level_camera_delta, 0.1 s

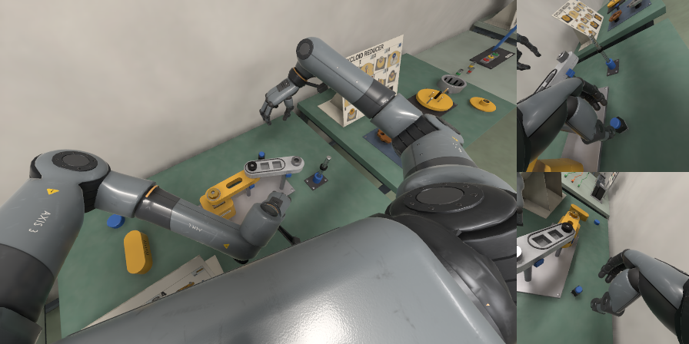R 67 467 516, 1 100 -1, -97 0 -23, 43, tips 17 17 123, 26 76 125, 6 77 125, -13 41 66. L 68 596 201, 0 100 -1, -44 -1 -90, 44, tips 17 -17 123, 26 -77 125, 6 -77 124, -13 -41 67. Base. Camera 711, 0 85 53, 100 0 0

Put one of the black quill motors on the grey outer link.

R500500500t499499500i500500500m500501500r500500500 L500523500500502499501t500500500i500501500m500500500r500500500 B500500500
